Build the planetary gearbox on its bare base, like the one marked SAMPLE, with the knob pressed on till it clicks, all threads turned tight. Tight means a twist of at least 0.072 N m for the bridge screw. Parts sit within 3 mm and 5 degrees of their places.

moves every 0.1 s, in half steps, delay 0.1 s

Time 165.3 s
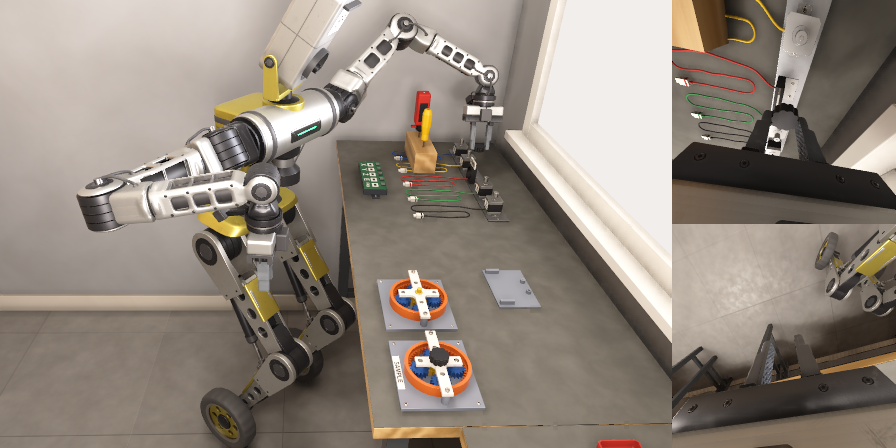C531 R471671472500600500504500600030e401630472 L614669647497597474599500489034e549589671

L471496413500564500500
L476498415500562500500
L482504428498552501500
L490512449498534501500
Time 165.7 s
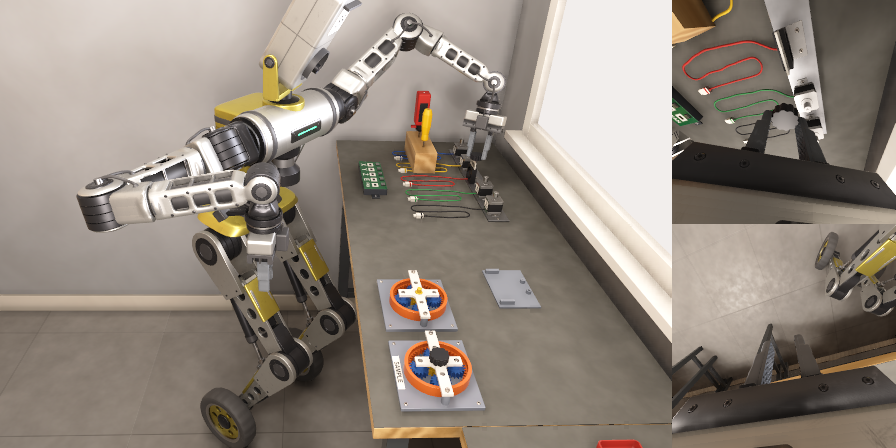C531 R471671472500600500504500600030e401630472 L608669629486597479584500446034e554589665

L496514472500518500500
L499508490
L499500498
hold
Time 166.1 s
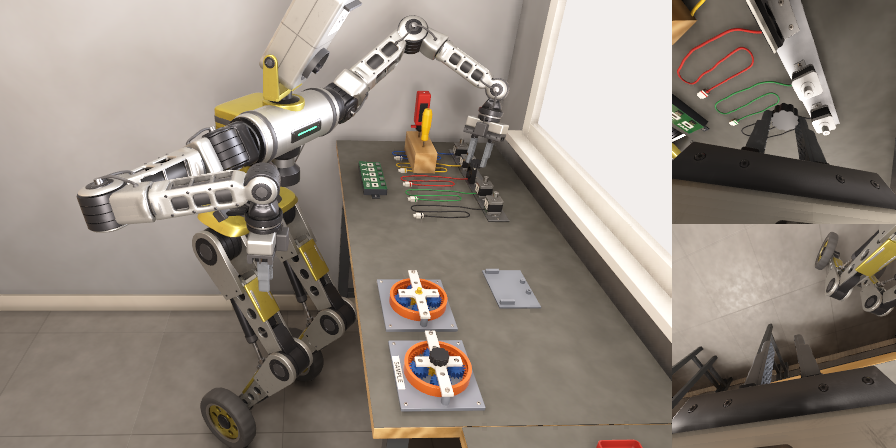C531 R471671472500600500504500600030e401630472 L608671625484597480579500439034e556589663

hold
B499500498
B499500491
L500500500 B500500481
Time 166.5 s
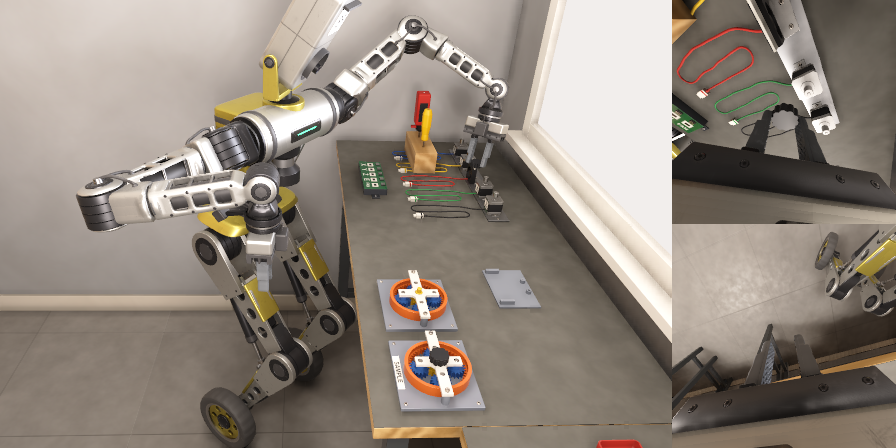C531 R470671472500600500505500600030e399630473 L608671624484597480579500438034e556589663

B500500471
L501500498500502500500 B499500461
R498500501 B499500452
L499500498 B499500445
